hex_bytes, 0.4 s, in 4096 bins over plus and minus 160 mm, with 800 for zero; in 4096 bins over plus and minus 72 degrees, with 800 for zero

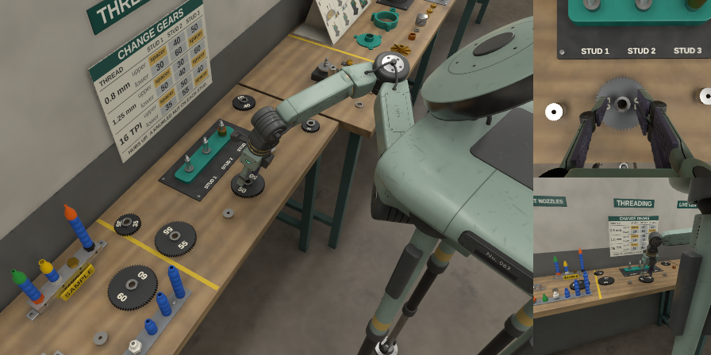R -59 965 846, -26 95 16, 52 0 85, 47. Base. Camera 1015, 0 76 65, 100 0 0

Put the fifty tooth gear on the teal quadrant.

7C97FF89C8008008009BE800800800
